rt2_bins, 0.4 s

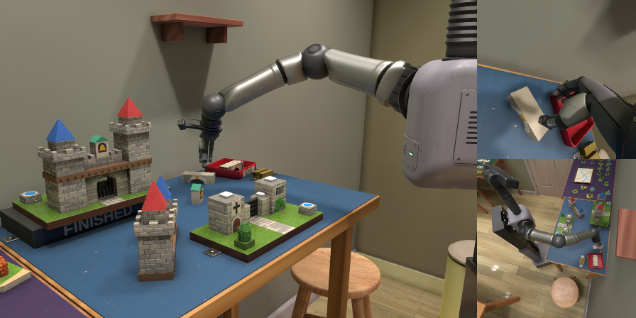R 592 -406 57, 7 2 -100, 27 -96 0, 46, tips 13 10 105, 17 69 105, 3 69 105, -10 70 102. Base. Camera 344 741 352, 12 -96 -24, -99 -12 0

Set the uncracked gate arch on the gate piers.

0 138 140 126 127 128 94 108 128 128 128 128 128 128 128 128 128 128 128 128 128 128 128
